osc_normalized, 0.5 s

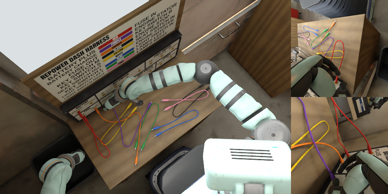R 581 115 54, 39 1 -92, -1 100 0, 8, tips 16 24 90, 16 53 92, 6 38 53. L 466 358 166, 57 30 -76, 22 84 50, 10, tips 15 -23 90, 15 -56 91, 5 -36 62. Base. Camera 241 160 1075, 25 -18 -95, -60 -80 0

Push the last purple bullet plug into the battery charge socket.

[-0.150, -0.199, 0.111, -0.013, -0.130, -0.364, -0.20, -0.004, -0.138, 0.093, -0.012, 0.142, 0.091, 0.000, -0.005, 0.032, -0.001, -0.002, 0.001, 0.000, 0.000, 0.000, 0.74, 0.000, 0.000, 0.000, 0.000, 0.000, 0.000, 0.000, 0.000, 0.000, 0.000, 0.000, 0.000]
